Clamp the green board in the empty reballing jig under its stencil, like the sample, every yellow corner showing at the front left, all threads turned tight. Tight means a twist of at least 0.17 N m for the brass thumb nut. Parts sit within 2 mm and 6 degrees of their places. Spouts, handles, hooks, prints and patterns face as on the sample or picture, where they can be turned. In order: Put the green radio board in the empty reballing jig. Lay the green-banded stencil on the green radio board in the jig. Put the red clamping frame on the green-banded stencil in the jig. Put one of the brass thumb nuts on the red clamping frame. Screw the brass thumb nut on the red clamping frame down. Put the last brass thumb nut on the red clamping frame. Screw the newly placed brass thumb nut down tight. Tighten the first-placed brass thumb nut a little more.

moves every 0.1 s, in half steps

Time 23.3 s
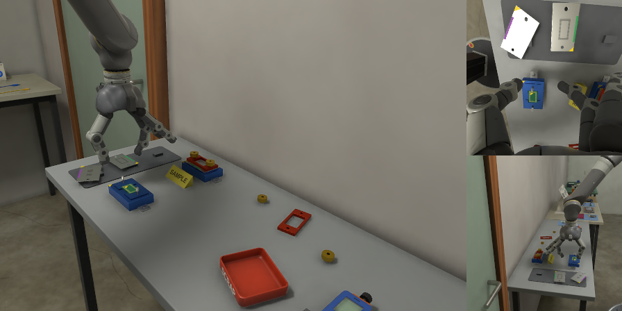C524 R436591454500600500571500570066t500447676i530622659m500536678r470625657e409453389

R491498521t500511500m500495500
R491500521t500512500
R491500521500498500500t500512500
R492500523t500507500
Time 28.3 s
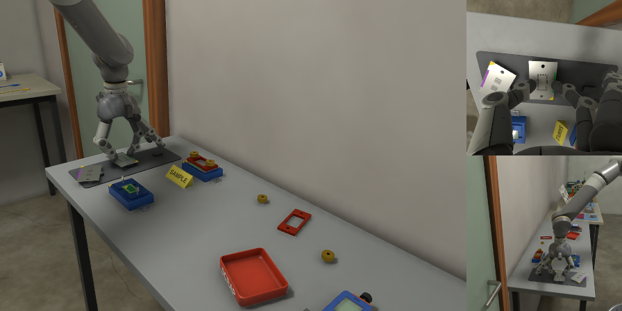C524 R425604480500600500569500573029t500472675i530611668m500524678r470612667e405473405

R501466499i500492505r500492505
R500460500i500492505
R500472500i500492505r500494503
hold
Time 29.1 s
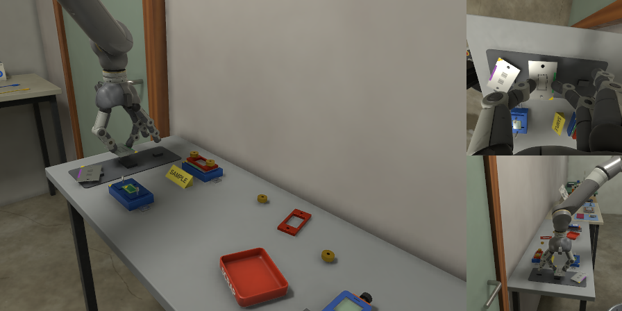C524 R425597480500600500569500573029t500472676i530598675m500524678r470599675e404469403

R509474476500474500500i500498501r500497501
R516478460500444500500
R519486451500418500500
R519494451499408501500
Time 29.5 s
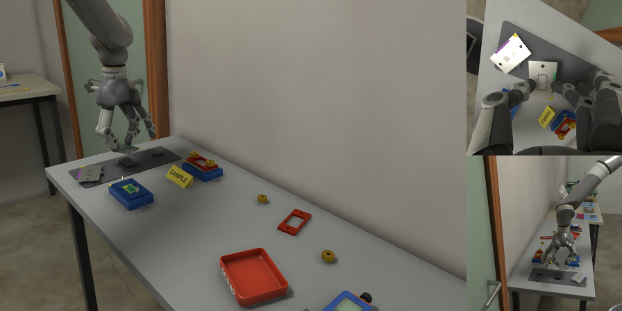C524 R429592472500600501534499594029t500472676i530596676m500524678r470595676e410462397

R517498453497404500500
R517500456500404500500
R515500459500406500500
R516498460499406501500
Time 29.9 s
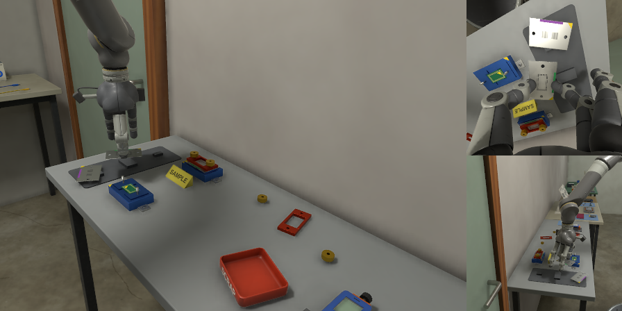C524 R432592462500600501461500592029t500472676i530596676m500524678r470595676e419458389

R515500461499406501500
R515500461500406500500
R515500461500404500500
R516498460500404500500
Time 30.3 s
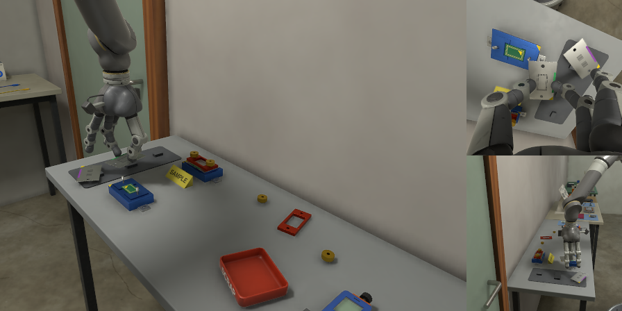C524 R435592454500600500409500542029t500472676i530596676m500524678r470595676e428456382

R516500457500406500500
R516500457500406500500
R517500456500406500500
R520502450500406500500
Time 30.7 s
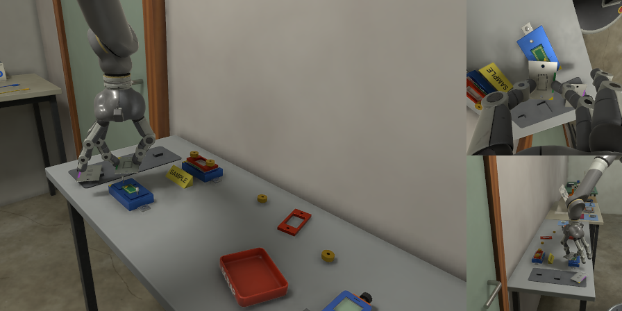C524 R439592444500600501405500470029t500472676i530596676m500524678r470595676e436454373

R521506446500412500500
R516514454500444500500
R511522469497476500500
R505516486
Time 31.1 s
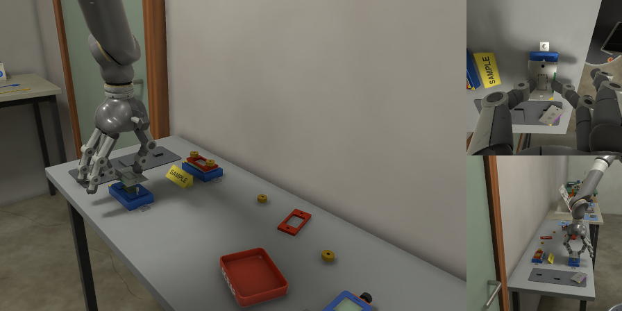C524 R443594435500600501427500432029t500472676i530596676m500524678r470595676e441454366

R501506496500500500500
hold
hold
hold
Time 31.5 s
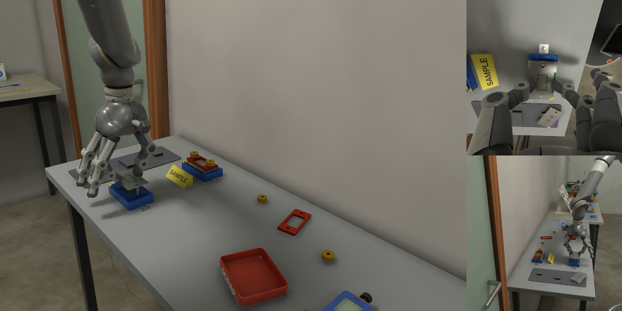C524 R443596434500600500428500431029t500472676i530596676m500524678r470595676e442455366

R503502500
R501504499
R501508499
R500510500
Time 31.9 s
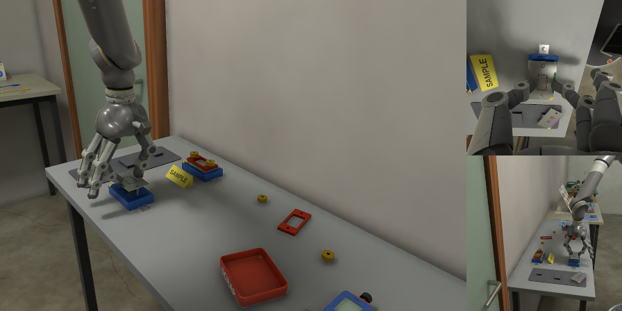C524 R443597433500600500428500431029t500472676i530596676m500524678r470595676e442455367

R500510500
R500510500
R500508500
R500508500
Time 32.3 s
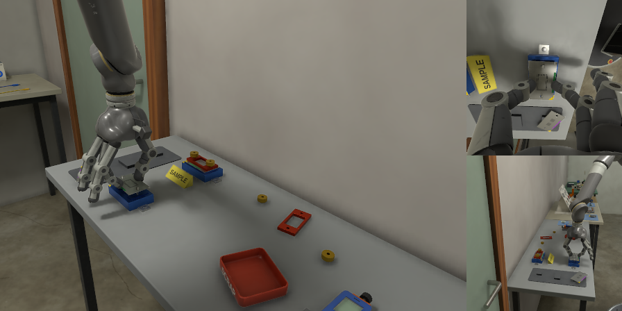C524 R443599434500600500428500431029t500472676i530596676m500524678r470595676e442457368

R500510500
R500510500
R500512500
R500516500
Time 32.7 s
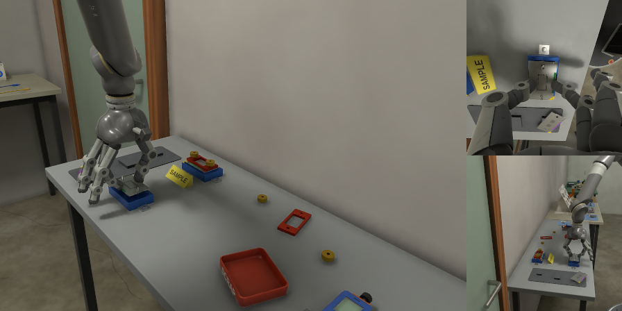C524 R443600434500600500428500431029t500472675i530596676m500524678r470595676e443457368

R500500500
hold
hold
hold
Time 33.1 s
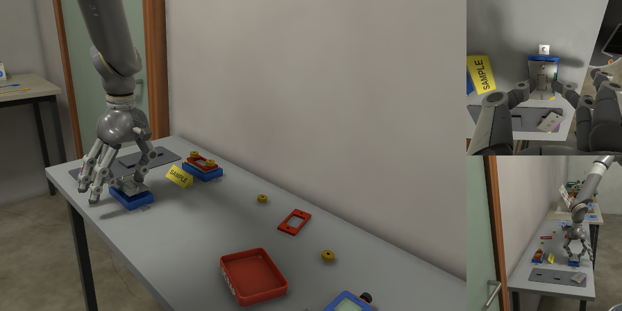C524 R443600434500600500428500431029t500472675i530596676m500524678r470595676e443457368

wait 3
R499502501
R497504500
R499504499
R501504496
R504504496
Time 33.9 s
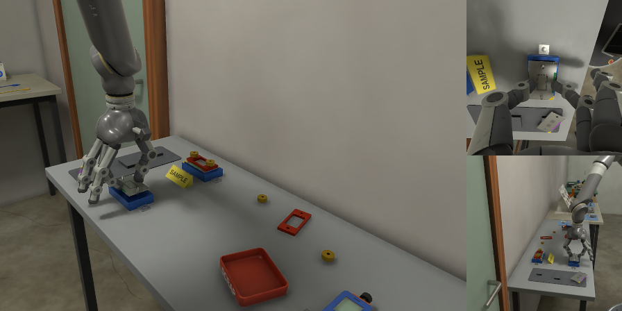C524 R443600434500600500428500431029t500472675i530596676m500524678r470595676e442457368

hold
R503502500
R501500501
R497500503
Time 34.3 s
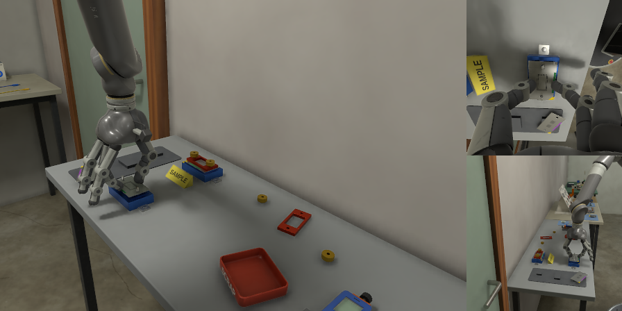C524 R443601434500600500428500431029t500472675i530596676m500524678r470595676e443457368

R497500500
R500500497
R501502496
R501504499
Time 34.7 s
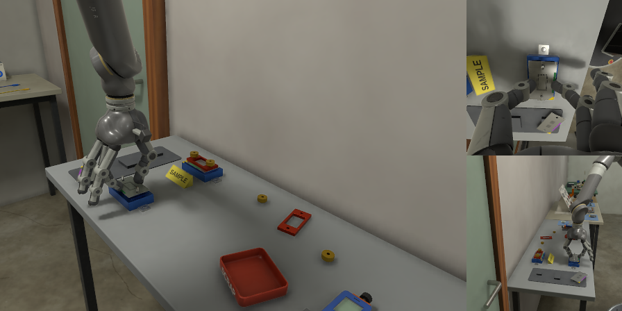C524 R443601433500600500428500431029t500472676i530596676m500524678r470595676e443457368

R503506500
R503508500
hold
hold
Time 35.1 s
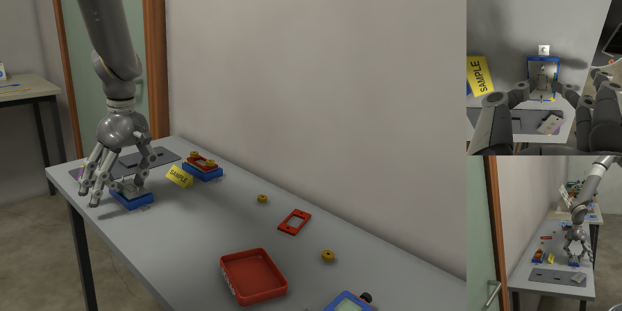C524 R443602434500600500428500431028t500472676i530596676m500523678r470595676e443458369

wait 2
Rt500502499i500507496m500496498r500507496
Rt500498500i500520488m500503500r500517491
Rt500495500i500521487m500507500r500522487
Rt500494501i500518487m500508501r500519487
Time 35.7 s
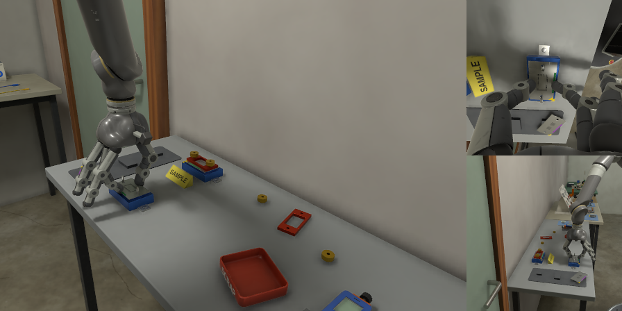C524 R443602433500600500428500431032t500471675i530612667m500526678r470611668e443458369

Rt500494501i500513490r500513489
Rr500508493
Rt500497500m500501500
hold
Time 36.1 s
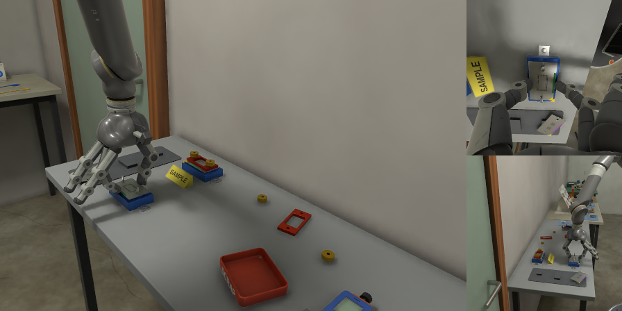C524 R443602433500600500428500431043t500465676i530625657m500531678r470624657e443458369

R500496500
R500490500t500501500
R499478499
R499470499
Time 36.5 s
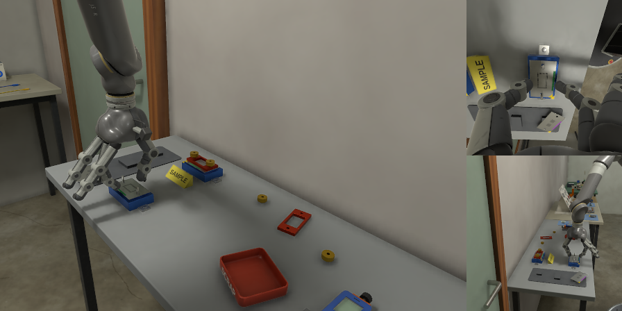C524 R443599433500600500428500431043t500466676i530625657m500531678r470625657e443457368

R500466500
R499468501
R500480500
hold
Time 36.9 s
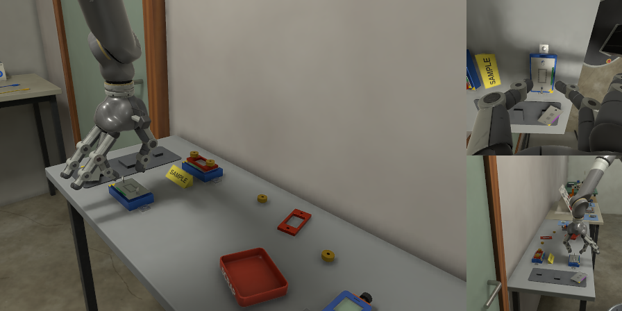C524 R443593433500600500428500431042t500466676i530625657m500531678r470625657e441453365

hold
hold
R518494495t500505500m500495500
R542488491500506500500
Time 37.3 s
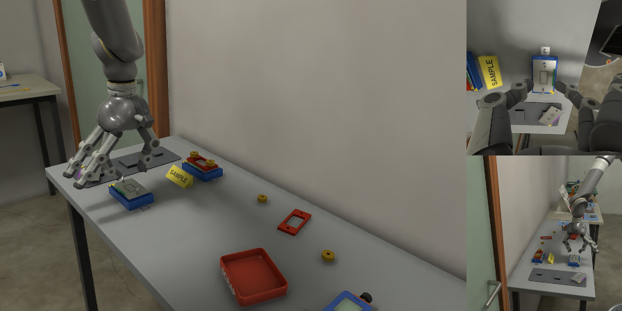C524 R446593433500600500427500431038t500468676i530625657m500529678r470625657e442453364

R569490486500540500500t500501500m500498500
R583496483500574500500t500506498i500498502m500490497r500497503
R585500484500592500500t500501500i500499500m500499500r500500501
R579500484500598500500t500505499i500499501m500493498r500498502
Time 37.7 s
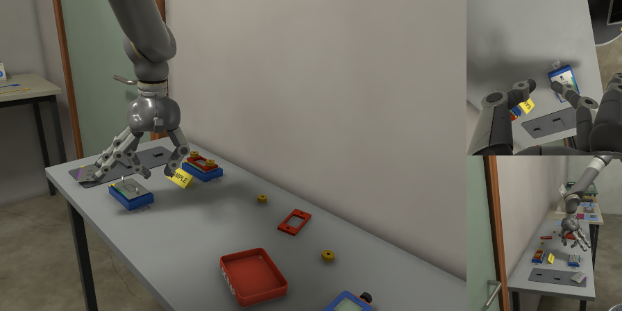C524 R464592429500600500402500482029t500472675i530622659m500524677r470624657e444454361

R572500486500600500500t500500501i500502498m500503501r500501499
R566500486499600499500i500504496
R565500487499598499500i500503497r500504497
R562500487499598499500i500503497
